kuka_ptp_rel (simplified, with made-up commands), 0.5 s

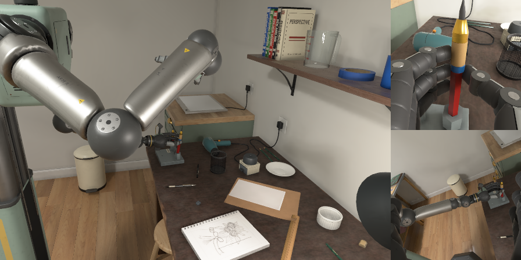R joints 52 45 -30 106 -68 35 170, 497 -57 1354, -12 96 -25, 92 1 -38, 126, tips 0 -75 145, 23 74 147, 0 74 147, -23 74 147. L joints -5 -8 32 75 -22 12 76, 578 370 886, 97 17 -16, 17 -99 -1, 7, tips 0 14 144, 23 -12 146, 0 -11 146, -23 -11 147. Torso joints 926. Base. Camera 317 -981 1520, 23 89 -38, 97 -24 3

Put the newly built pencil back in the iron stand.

L: PTP_REL {A1 1.35, A2 2.76, A3 -0.43, A4 -9.68, A5 -2.38, A6 14.28, A7 -1.37}
L: GRIP(0.0)
